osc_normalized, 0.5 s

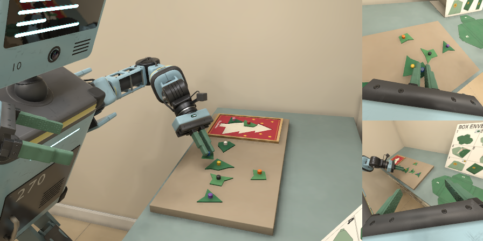R 352 -169 297, 58 64 -50, 73 -68 -3, 110. L 471 262 76, 61 -43 -67, -59 -81 -1, 11. Base. Camera 727 -542 522, -35 85 -38, 93 36 -5

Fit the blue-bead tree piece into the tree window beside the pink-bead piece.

[0.000, 0.000, 0.000, 0.000, 0.000, 0.000, -1.00, 0.071, 0.479, 0.006, -0.010, -0.003, 0.577, 1.00, 0.000, 0.000, 0.000]
